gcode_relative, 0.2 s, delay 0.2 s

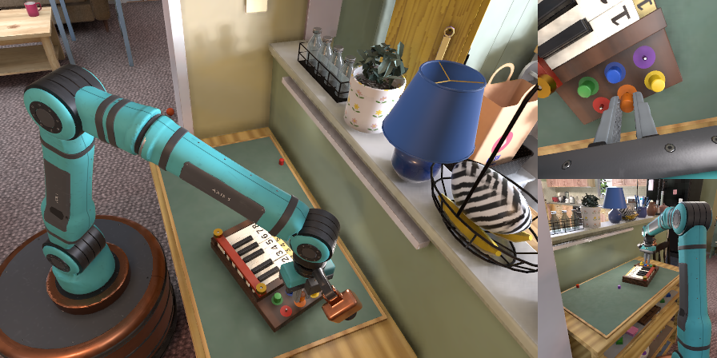R 777 -32 66, -1 0 -100, 77 64 0, 17. Camera 805 -502 863, -19 70 -68, 95 31 5

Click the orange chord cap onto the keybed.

G91 G1 X0.1 Y0.3 Z-5.6 A0.0 B0.0 C0.0 S0.0
